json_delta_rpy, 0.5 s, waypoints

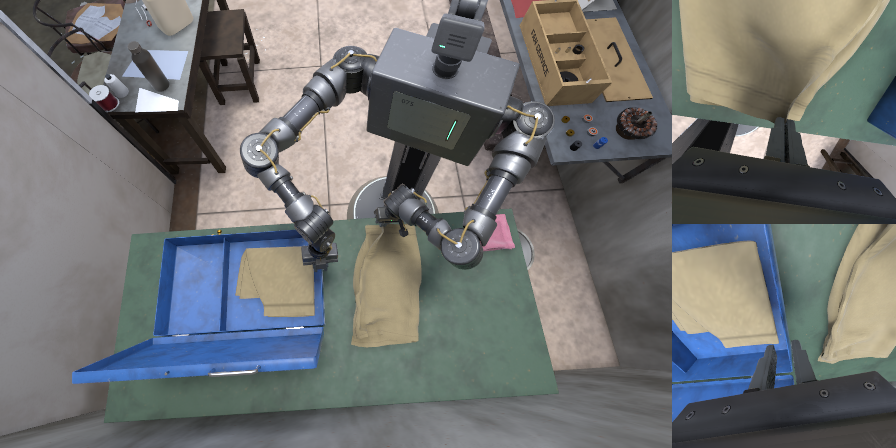R 590 -151 201, 24 6 -97, -51 86 -7, 22. L 320 -16 94, 9 -18 -98, 50 -84 20, 2. Base. Camera 783 25 1333, -30 -16 -94, -40 92 -3

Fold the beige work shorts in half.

{"right": {"position": {"x": -0.1, "y": 0.6, "z": 0.2}}, "left": {"position": {"x": 8.0, "y": -27.9, "z": -30.6}, "rotation": {"roll": 6.4, "pitch": 3.0, "yaw": -1.9}, "grip": 0.00}}
